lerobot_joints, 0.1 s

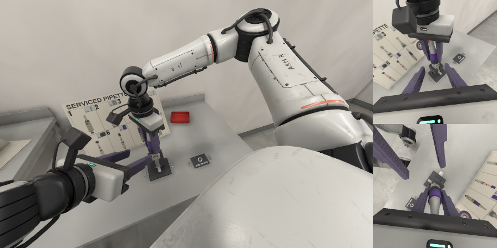R joints 119 36 -121 106 -71 72 144, 444 -171 169, 0 0 -100, 99 10 0, 41. L joints 103 26 -104 129 -132 45 -114, 399 -98 224, 40 -65 -64, -85 -52 0, 66. Torso joints 325. Base. Head -43 41. Camera 132 -58 552, 55 -52 -66, -68 -73 0
{"right_j1.pos": 118.7, "right_j2.pos": 36.2, "right_j3.pos": -121.4, "right_j4.pos": 105.6, "right_j5.pos": -70.6, "right_j6.pos": 71.7, "right_j7.pos": 144.0, "right_grip.pos": 32, "left_j1.pos": 102.7, "left_j2.pos": 26.4, "left_j3.pos": -103.7, "left_j4.pos": 128.8, "left_j5.pos": -131.8, "left_j6.pos": 45.4, "left_j7.pos": -114.0, "left_grip.pos": 51, "t1.pos": 324.9, "forward.pos": 0.0, "left.pos": 0.0, "turn_left.pos": 0.0, "pan.pos": -43.1, "tilt.pos": 41.0}

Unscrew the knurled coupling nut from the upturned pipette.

{"right_j1.pos": 118.1, "right_j2.pos": 36.6, "right_j3.pos": -120.5, "right_j4.pos": 105.5, "right_j5.pos": -71.0, "right_j6.pos": 72.4, "right_j7.pos": 126.6, "right_grip.pos": 24, "left_j1.pos": 102.9, "left_j2.pos": 26.4, "left_j3.pos": -103.6, "left_j4.pos": 128.7, "left_j5.pos": -131.5, "left_j6.pos": 45.3, "left_j7.pos": -114.1, "left_grip.pos": 51, "t1.pos": 323.8, "forward.pos": 0.0, "left.pos": -0.1, "turn_left.pos": 0.0, "pan.pos": -42.9, "tilt.pos": 41.0}
